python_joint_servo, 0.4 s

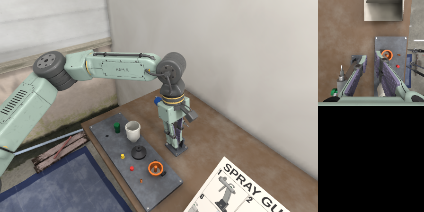R joints -41 108 80 89 -115 -89 -146, 758 -111 983, 2 -22 -98, -100 -8 -1, 20. Torso joints 615. Base. Camera 479 -380 1466, 45 60 -67, 83 -56 5
arm.servo_j([-0.716, 1.893, 1.402, 1.555, -2.012, -1.550, -2.555])
arm.gripper.move(0.020)
torso.move(0.615)
base.move(0.000, 0.000, 0.000)

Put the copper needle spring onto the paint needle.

arm.servo_j([-1.094, 1.593, 1.319, 1.974, -2.069, -1.240, -2.533])
torso.move(0.616)
